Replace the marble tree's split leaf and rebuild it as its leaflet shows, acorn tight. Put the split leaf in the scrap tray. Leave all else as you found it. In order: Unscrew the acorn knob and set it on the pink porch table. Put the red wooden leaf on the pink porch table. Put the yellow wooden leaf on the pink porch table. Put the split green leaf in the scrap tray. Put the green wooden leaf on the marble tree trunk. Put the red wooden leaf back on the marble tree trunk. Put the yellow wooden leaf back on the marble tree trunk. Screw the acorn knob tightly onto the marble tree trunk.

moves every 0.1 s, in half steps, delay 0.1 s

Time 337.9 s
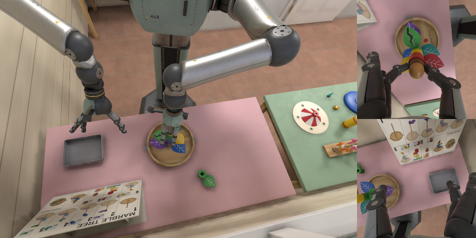C566 R443667308500587450400500499126t500424645i523603629m500574647r477603629e382580376 L508684322501600499522500598030t500525645i523416643m500478646r477422645e575588343

L502498503500550500500t500500499i500501500
L502498503500590500500i500499500m500499500r500498499e495482504
L500498503498608501500t500504500i500498499m500496500r500495498
L501498502498614501500t500505500i500499500m500495500r500496498e492474506
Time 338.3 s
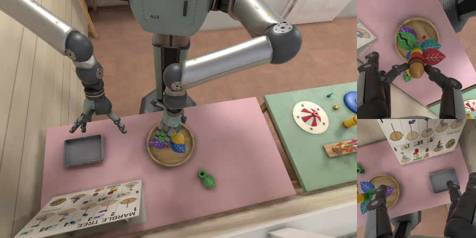C566 R443667308500587450400500499126t500424645i523603629m500574647r477603629e382580376 L508684322500600499563500578033t500526644i523415643m500476647r477421644e574586343

L502498503499612498500i500498499m500497500
L502498503499610498500t500502501i500493495r500491495
L501500504500612500500i500490493r500488493e489478506
L501500502500614500500i500493495r500487492
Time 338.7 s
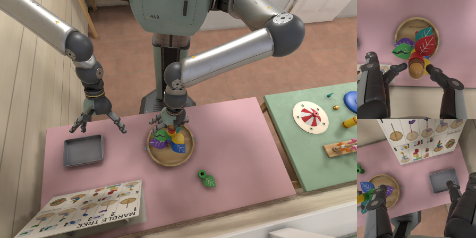C566 R443667308500587450400500499126t500424645i523603629m500574647r477603629e382580376 L508684322500600499600500505040t500530645i523412640m500472647r477414641e573580345

L501498502499612498500i500489492r500489492
L501498502497612500500i500492493r500491493e485472510
L502498503498614501500i500493494r500493495
L502498503500612500500i500495496
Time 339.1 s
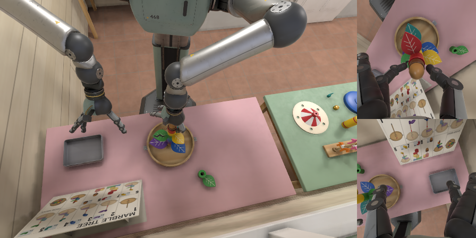C566 R443668308500587450400500499126t500424645i523603629m500574647r477603629e382580376 L508684322499600499570500428040t500530645i523401632m500472647r477401632e570575346

L502498503499612498500
L501498502499612498500e476476509
L501498502499612498500e488488504
L502498503498612501500e497500500
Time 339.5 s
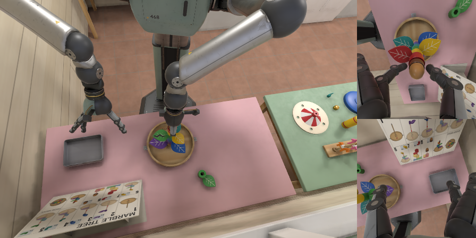C566 R443667308500587450400500499126t500424645i523603629m500574647r477603629e382580376 L509683322500600500492500400040t500530645i523397629m500472647r477398629e567569349

L504500502500610500500e500504497
L504498502499612498500e494502499
L501498502497610500500e494502499
L501498502498612501500e497500500
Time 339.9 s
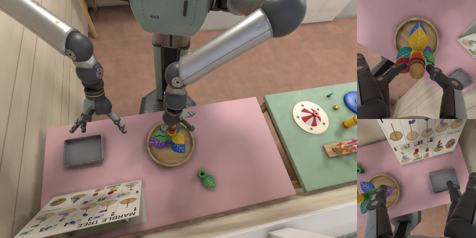C566 R443668308500587450400500499126t500424645i523603629m500574647r477603629e382580376 L509684322500600500420501439040t500530645i523397629m500472647r477398630e566569349

L502498503500610500500e496502498
L502498503499612498500e498506497
L501498502499614498500e496504498
L501500502500612500500e496502498
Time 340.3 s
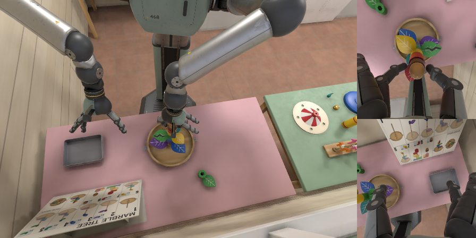C566 R443667308500587450400500499126t500424645i523603629m500574647r477603629e382580376 L509683322501600500402501519040t500530645i523397629m500472647r477398630e566569349

L501500502500612500500e494500499
L501498502497610500500
L501498502497610500500
L502498503500604500500
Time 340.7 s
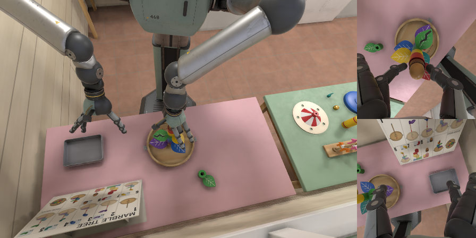C566 R443668308500587450400500499126t500424645i523603629m500574647r477603629e382580376 L509684322501600499448501586040t500530645i523397629m500472647r477398630e565567349

L502498503500566500500
hold
hold
L503498500500500500500
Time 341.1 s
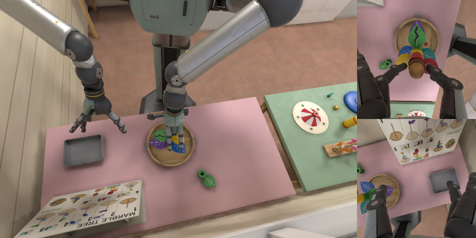C566 R443667308500587450400500499126t500424645i523603629m500574647r477603629e382580376 L509684322501600500486501599040t500530645i523397629m500472647r477398630e562564351

hold
hold
L501498504500498500500t500498500m500502500
L501500504500496500500t500494500m500505500
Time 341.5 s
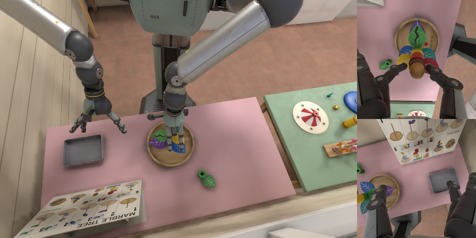C566 R443667308500587450400500499126t500424645i523603629m500574647r477603629e382580376 L509684322501600500486500599040t500530645i523397629m500472647r477398630e562564351

L501500504500494500500t500491500m500509500
L502498503500486500500t500489500m500511500
L502498503500450500500t500497499m500505499
L502498503501410502500t500487495i500503502m500521491r500503502
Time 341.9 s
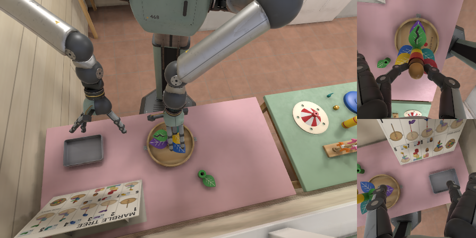C566 R443667308500587450400500499126t500424645i523603629m500574647r477603629e382580376 L509684322501600500475500597030t500524646i523397629m500477648r477398630e563565351

L504500502501392502500t500477489i500506505m500536481r500506505
L502498503500390500500t500472486i500506505m500541476r500506505
L502498503500390500500t500473487i500506505m500539478r500506505e513524490
L502498503501388502500t500471486i500506505m500541477r500506505
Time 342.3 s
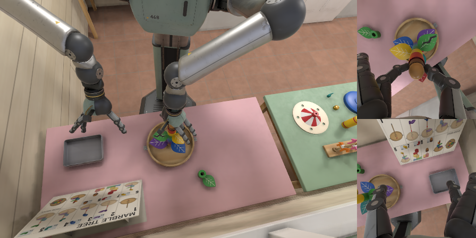C566 R443668308500587450400500499126t500424645i523603629m500574647r477603629e382580376 L509684322501600500409500541027t500523644i523404634m500478646r477404635e568571348

L502496503501388502500t500471487i500507505r500507505
L502496503500388500500i500507505r500507504
L502496503500388500500
L504496505501390502500i500504503r500505503e512522493
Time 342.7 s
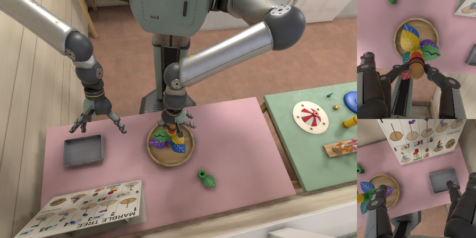C566 R443667308500587450400500499126t500424645i523603629m500574647r477603629e382580377 L508684322500600500405500468027t500523644i523410640m500478646r477412640e571576346

L504496505501388502500i500502501r500507504
L504496505501386502500
L504496505500386500500i500499499
L504496505500390500500e505524493
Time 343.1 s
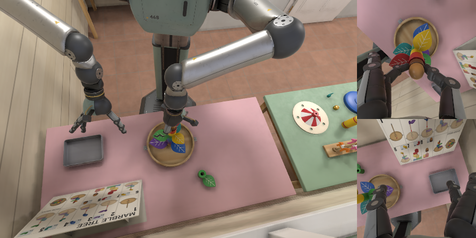C566 R443668308500587450400500499126t500424645i523603629m500574647r477603629e382580377 L508684322500600500471500404027t500523645i523416643m500479646r477419644e574583344

L504496505501390502500r500502501e505516496
L504496505501388502500e500500500
L502496506501388502500
L501496504500388500500e497498500
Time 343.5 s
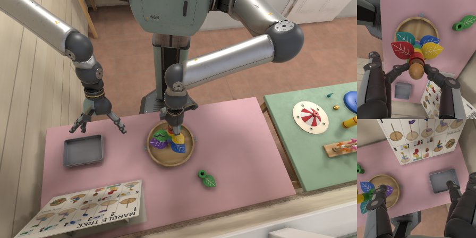C566 R443667308500587450400500499126t500424645i523603629m500574647r477603629e382580377 L508684322499600500542500409027t500523644i523416643m500479646r477420645e575584344

L501496504501388502500e493494501
L501496504501388502500e494498499
L501496504501388502500e497500500
L501496504501388502500e496506498
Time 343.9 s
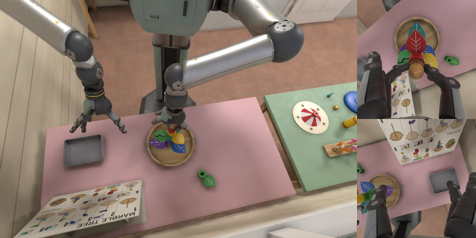C566 R443667308500587450400500499126t500424645i523603629m500574647r477603629e382580376 L508684322499600499596500471027t500523644i523416643m500478646r477420645e575584344

L501496504501388502500e494500499
L501496504501388502500e494498499
L501496504500388500500e494498499
L501496504501390502500e494500499
